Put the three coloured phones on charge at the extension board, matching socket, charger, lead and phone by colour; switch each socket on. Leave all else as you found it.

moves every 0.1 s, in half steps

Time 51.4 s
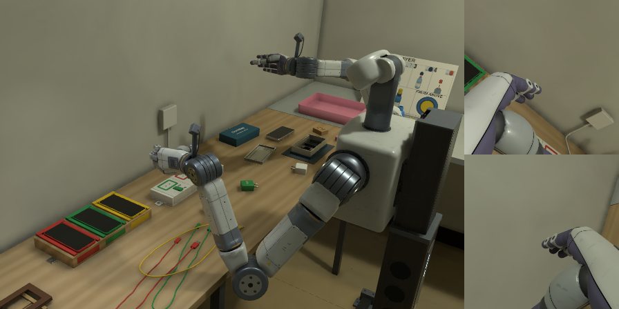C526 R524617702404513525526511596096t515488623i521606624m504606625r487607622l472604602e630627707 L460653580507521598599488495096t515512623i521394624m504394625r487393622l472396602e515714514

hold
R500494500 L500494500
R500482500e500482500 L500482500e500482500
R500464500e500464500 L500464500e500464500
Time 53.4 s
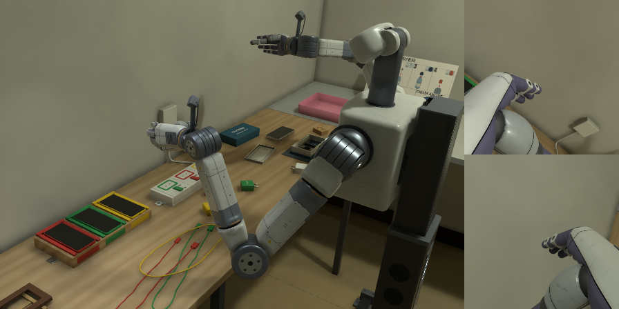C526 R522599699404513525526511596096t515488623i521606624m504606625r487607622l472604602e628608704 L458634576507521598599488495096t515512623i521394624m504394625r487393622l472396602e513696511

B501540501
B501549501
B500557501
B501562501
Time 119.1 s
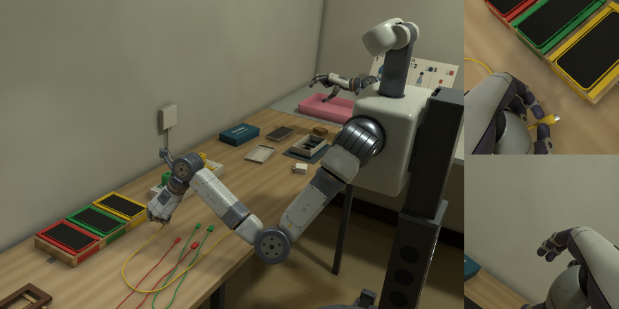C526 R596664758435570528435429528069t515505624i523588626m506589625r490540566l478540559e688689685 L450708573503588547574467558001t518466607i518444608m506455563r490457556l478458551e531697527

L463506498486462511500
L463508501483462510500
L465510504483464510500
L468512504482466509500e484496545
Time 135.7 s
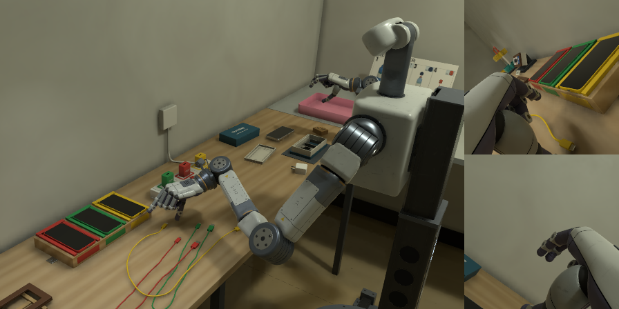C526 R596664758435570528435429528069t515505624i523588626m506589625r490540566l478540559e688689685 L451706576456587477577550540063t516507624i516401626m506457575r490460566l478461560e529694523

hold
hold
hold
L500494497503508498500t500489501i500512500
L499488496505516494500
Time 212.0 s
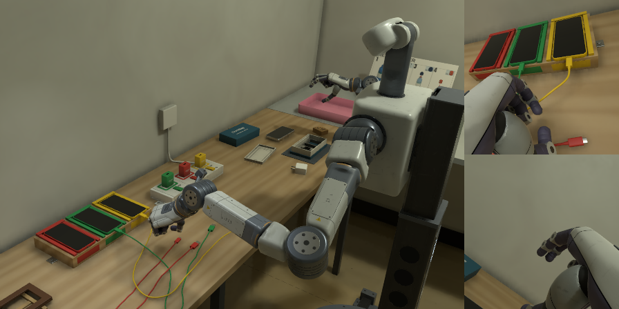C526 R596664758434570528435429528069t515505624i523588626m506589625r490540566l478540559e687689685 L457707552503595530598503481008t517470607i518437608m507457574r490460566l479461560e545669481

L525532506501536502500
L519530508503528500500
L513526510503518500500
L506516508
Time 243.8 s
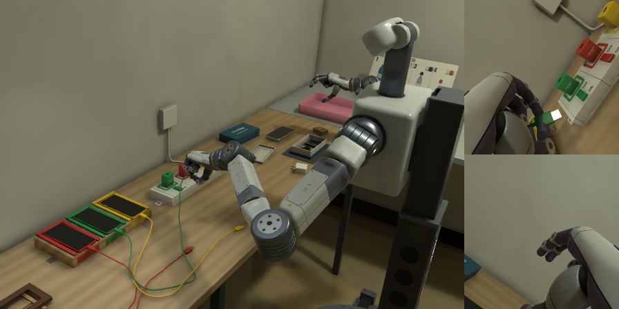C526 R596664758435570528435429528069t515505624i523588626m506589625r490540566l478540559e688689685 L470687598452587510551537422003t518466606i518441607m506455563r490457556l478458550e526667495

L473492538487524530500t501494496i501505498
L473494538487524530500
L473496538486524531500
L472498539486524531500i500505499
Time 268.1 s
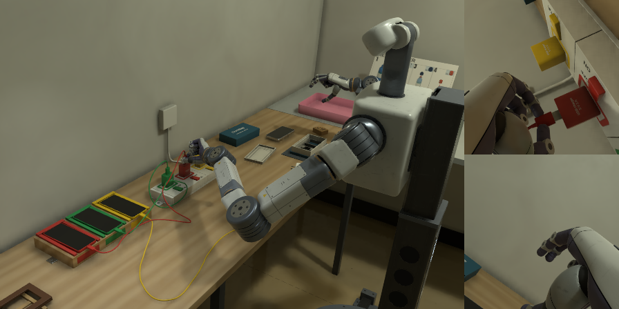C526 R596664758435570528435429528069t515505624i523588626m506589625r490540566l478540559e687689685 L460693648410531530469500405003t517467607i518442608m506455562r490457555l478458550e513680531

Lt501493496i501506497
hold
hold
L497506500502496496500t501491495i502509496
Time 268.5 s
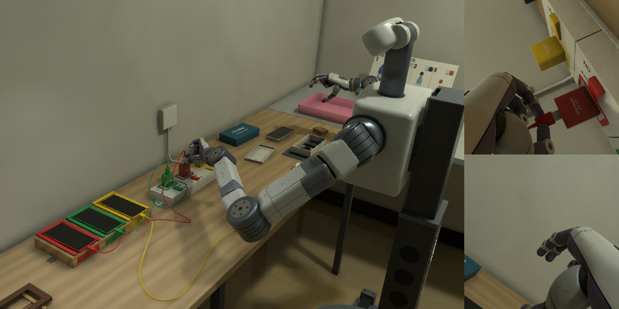C526 R596664758435570528435429528069t515505624i523588626m506589625r490540566l478540559e687689685 L460693647410531530469500405003t517467607i518442608m506455562r490457555l478458550e514680531

L497510500504492492500t501490494i502510495
L498514501504492489500
L500518500504496492500t502488493i502512493
L500522500t503486492i503514492
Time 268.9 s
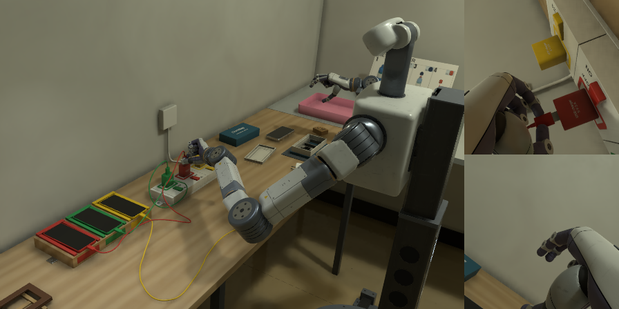C526 R597664758434570528435429528069t515505624i523588626m506589625r490540566l478540559e687689685 L460694647410534527473505404003t516466606i519442608m506455562r490457555l478458550e515682532

L500524500t503484491i502516491
L500520500500500497500t504482489i503517489
Lt505480488i504519488
L497518500t506479487i505520487
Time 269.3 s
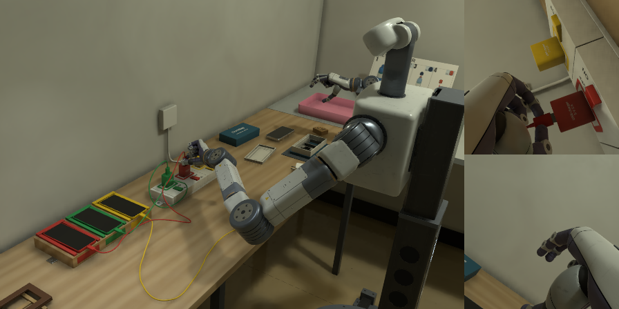C526 R597664758434570528435429528069t515505624i523588626m506589625r490540566l478540559e687689685 L460695647410534528473506404003t515466606i518442608m506455562r490457555l478458550e515683532

hold
Lt506479486
hold
L498520501499498498500t506477484i505521485
L498524501500496497500
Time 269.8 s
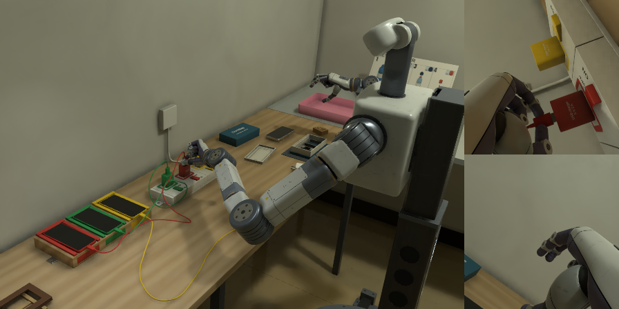C526 R597664758434570528435429528069t515505624i523588626m506589625r490540566l478540559e687689685 L460695647410534528473506404003t515466607i518442608m506455562r490457555l478458550e515683532

L500528500t506476484i505522484
L500532500500498497500
L498534501
L498536501499498496500
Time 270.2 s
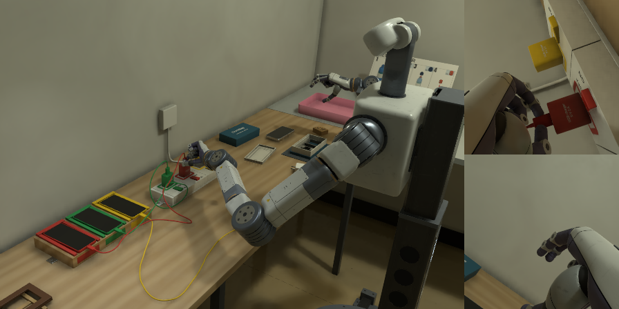C526 R597664758434570528436429528069t515505624i523588626m506589625r490540566l478540559e687689685 L460697647410534527474508404002t514466607i518442608m506455562r490457555l478458550e517685533

L498530501
hold
hold
hold
L500518500499500498500t504487493i503512493
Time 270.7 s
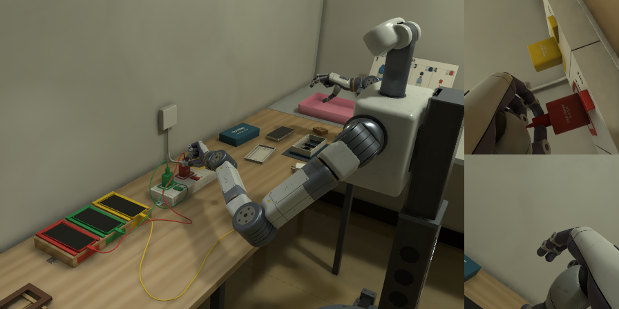C526 R597664758434570528436429527069t515505624i523588626m506589625r490540566l478540559e687689685 L460697647410535527475508404002t513466607i518442608m506455562r490457555l478458550e517685533

L500510500t501500500i500501500
L500504500500500500500t500502500i497498499
L502498499t500505500i494496499
L506486498t501507500i497493499m500501503r500501502l500501501
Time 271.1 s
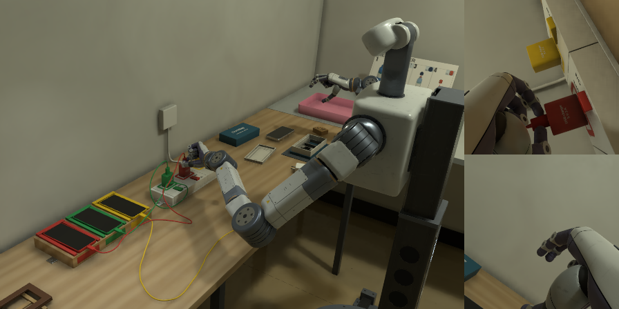C526 R596664758435570528435429528069t515505624i523588626m506589625r490540566l478540559e688689685 L460697647410535527475509404006t513468607i518440608m506455562r490457555l478458550e518686532

L513480498t503505500m500501506r500504504l501502505
L525472494t503501500r500501505l500502504
L531468491t503499500i500499500m500500506r500501503l501502505
L533466490i500501500m500500505r500499504l501501504
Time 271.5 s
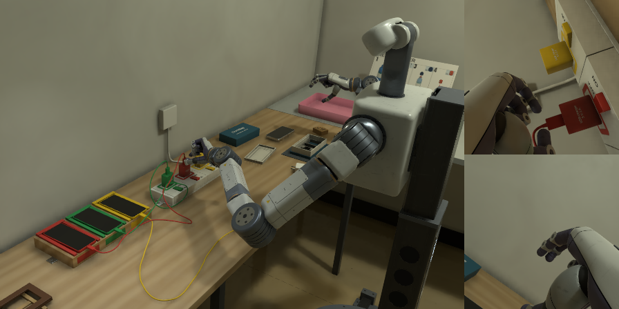C526 R596664758435570528435429528069t515505624i523588626m506589625r490540566l478540559e688689685 L464692646410535527475509404012t516472607i517434608m506456569r490459560l478460555e517684531

L524474492i500501500m500501505r500500504l501500504
L514486495l500500502
Lr500500502l500500502
L500500500l500500501
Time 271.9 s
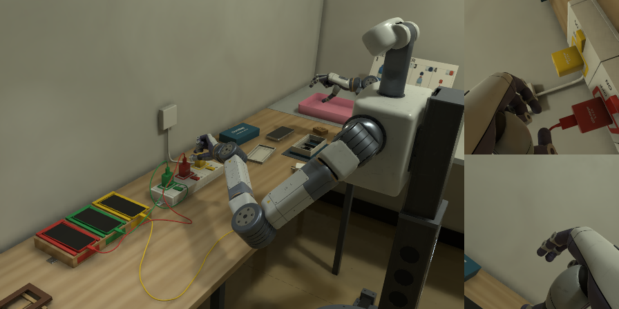C526 R596664758435570528435429528069t515505624i523588626m506589625r490540566l478540559e687689685 L468689645410535527475509404010t517472607i517435608m506457574r490459565l479461559e517684529

Lr500501501
Lr500501501
L502494496500500497500
L508484487501496492500
L514478472504492482500
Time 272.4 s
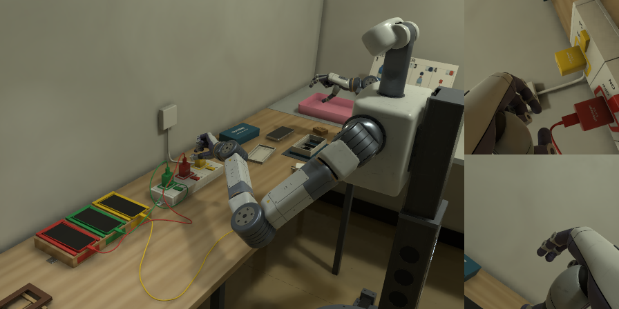C526 R596664758435570528435429528069t515505624i523588626m506589625r490540566l478540559e688689685 L468687643411538525477510403010t517471607i517435608m506457574r490460566l478461560e517683528

L520482457504488472500
L523490445506486465500
L527496440507486462500
L529504436507484460500
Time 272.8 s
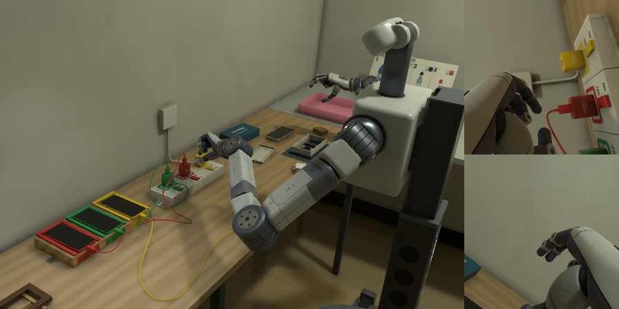C526 R596664758434570528435429528069t515505624i523588626m506589625r490540566l478540559e687689685 L474686632420557520489518402010t517471607i517435608m506457574r490460566l479461560e517681521

L531506434505484461500
L529510433507484462500
L529512433507484462500
L529516433505484461500e516468435
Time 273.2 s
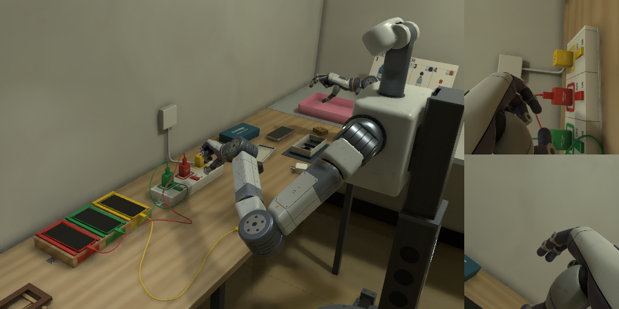C526 R596664758434570528435429528069t515505624i523588626m506589625r490540566l478540559e687689685 L480689619436575515505524403010t517472607i517435608m506457574r490460566l479461560e521677510

L531518431505484461500
L531520431505486461500
L529520433505486461500
L529522433507484462500
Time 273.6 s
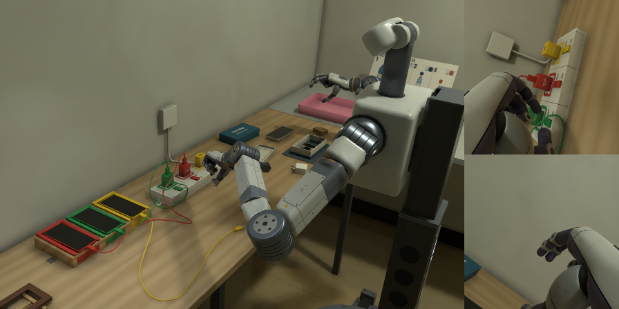C526 R596664758434570528435429528069t515505624i523588626m506589625r490540566l478540559e687689685 L487693605456589513521524405010t517472607i517435608m506457574r490460566l479461560e525669497

L529524433507484462500
L531526431507484460500
L529526433507484460500
L529530433505484461500
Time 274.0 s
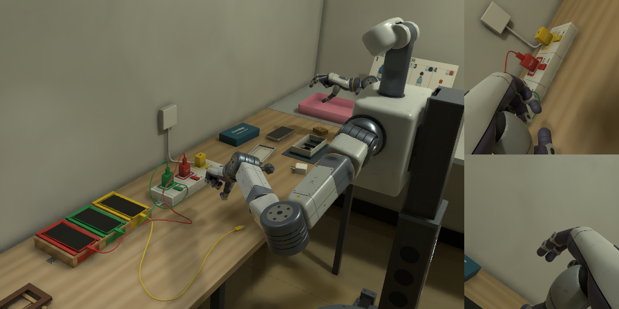C526 R596664758434570528435429528069t515505624i523588626m506589625r490540566l478540559e687689685 L494698592480597514538520410010t517472607i517435608m506457574r490460566l479461560e530654484

L531532434505486461500
L529534438507486462500
L530536440507484460500
L529538446505484461500
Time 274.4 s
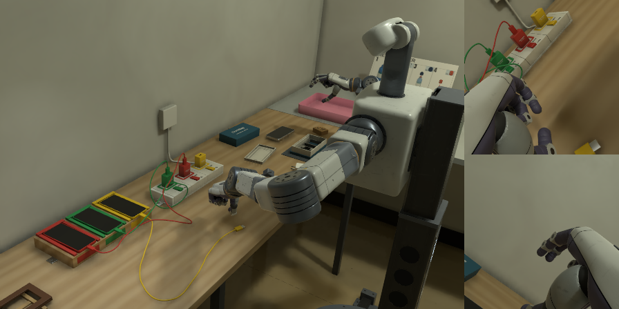C526 R596664758434570528435429528069t515505624i523588626m506589625r490540566l478540559e687689685 L501705580505598517551512415010t517472607i517435608m506457574r490460566l479461560e532630479

L528538451505486464500
L523538465506488471500
L517536480504490479500
L513526490502494486500
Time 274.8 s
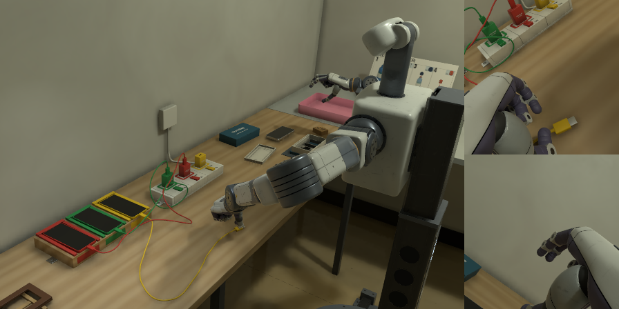C526 R596664758435570528435429528069t515505624i523588626m506589625r490540566l478540559e687689685 L506712574521595521559505420010t517472607i517435608m506457574r490460566l479461560e532621480

hold
hold
L501500502
hold
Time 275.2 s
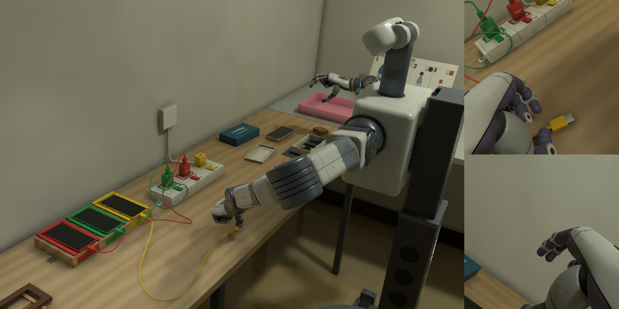C526 R596664758435570528435429528069t515505624i523588626m506589625r490540566l478540559e687689685 L506713573523595521560504420010t517472607i517435608m506457574r490460566l479461560e532622480

hold
L505514506
L511528512
L514534512
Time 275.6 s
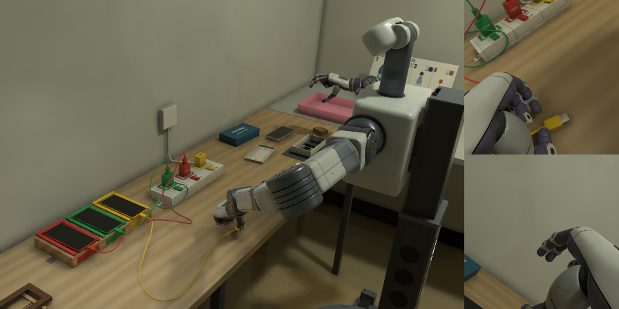C526 R596664758435570528435429528069t515505624i523588626m506589625r490540566l478540559e687689685 L507716575523595521560503420010t517472607i517435608m506457574r490460566l479461560e532627479

L509532508
L505530506
L502528503
hold
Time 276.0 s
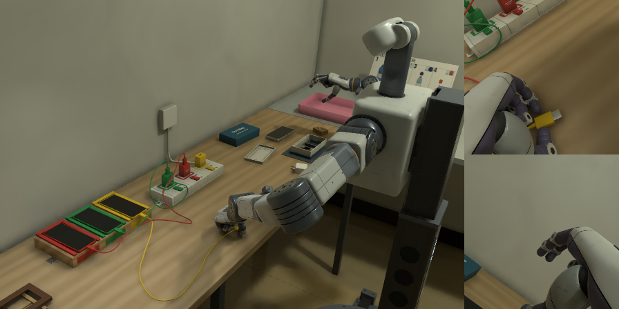C526 R596664758434570528435429528069t515505624i523588626m506589625r490540566l478540559e687689685 L508721576523595521560504420010t518471605i517435608m506457574r490460566l479461560e533635478

L502512499t500500501
hold
hold
Lt499501503
Lt499497502i500505500
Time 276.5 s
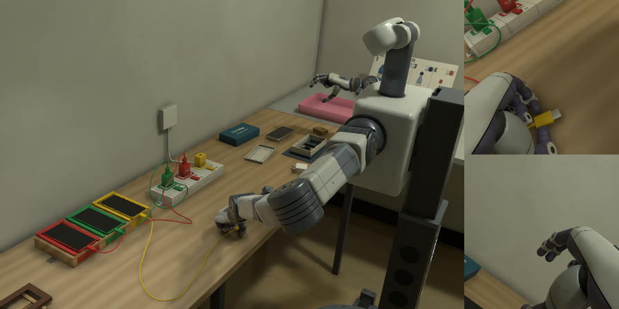C526 R597664758434570528435429528069t515505624i523588626m506589625r490540566l478540559e687689685 L509721576523595521560504420009t518470605i518435608m506457574r490460566l479461560e533636478

hold
Lt500496501i501505500
Li501505500
Lt500501501i500501500
